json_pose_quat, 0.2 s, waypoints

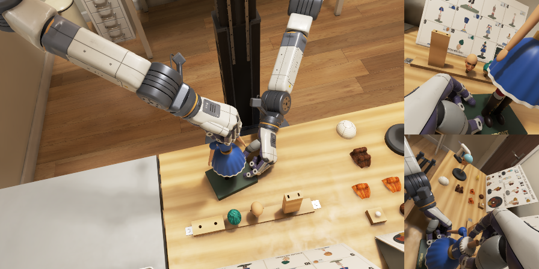R 444 -152 244, 0 0 -100, 26 97 0, 19, tips 15 23 125, 15 70 126, 6 44 74, -10 40 66, -21 39 60. L 437 -109 28, 22 -80 -56, -97 -25 -2, 11, tips 18 -29 124, 16 -66 125, 6 -44 73, -10 -41 65, -21 -39 58. Base. Camera 854 -178 861, -57 -3 -82, 16 97 -15
{"right": {"position": [0.444, -0.152, 0.244], "rotation": [0.001, 0.129, 0.992, 0.000], "gripper": 0.019, "thumb": [0.015, 0.023, 0.125], "index": [0.015, 0.070, 0.126], "middle": [0.006, 0.044, 0.074], "ring": [-0.010, 0.040, 0.066], "little": [-0.021, 0.039, 0.060]}, "left": {"position": [0.437, -0.109, 0.028], "rotation": [0.280, 0.696, -0.543, 0.378], "gripper": 0.011, "thumb": [0.018, -0.029, 0.124], "index": [0.016, -0.066, 0.125], "middle": [0.006, -0.044, 0.073], "ring": [-0.010, -0.041, 0.065], "little": [-0.021, -0.039, 0.058]}, "base": [0.000, 0.000, 0.000]}

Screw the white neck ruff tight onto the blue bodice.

{"right": {"position": [0.445, -0.152, 0.243], "rotation": [0.000, 0.130, 0.992, 0.001], "gripper": 0.001, "thumb": [0.016, 0.037, 0.121], "index": [0.017, 0.056, 0.122], "middle": [0.006, 0.044, 0.072], "ring": [-0.010, 0.040, 0.064], "little": [-0.021, 0.039, 0.058]}, "left": {"position": [0.433, -0.110, 0.018], "rotation": [0.281, 0.700, -0.544, 0.367], "gripper": 0.015, "thumb": [0.016, -0.026, 0.124], "index": [0.015, -0.068, 0.125]}}
